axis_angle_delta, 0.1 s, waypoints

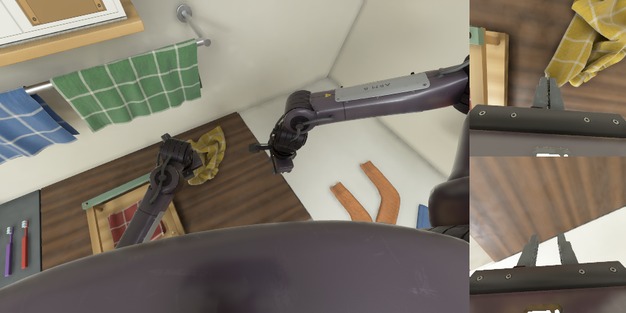R 403 -188 911, 8 1 -100, 100 1 8, 31. L 431 119 880, 17 7 -98, 39 -92 0, 2. Base. Head -8 60. Camera 121 -10 1513, 49 -7 -87, -14 -99 0

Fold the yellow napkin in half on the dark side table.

right position: 0.0 0.1 0.0; rotation: -0.44 -0.50 -0.75 0.7
left position: -3.0 0.4 2.0; rotation: 0.05 -0.09 -0.99 6.6; gripper: 0.3
head: 0.0 -0.2
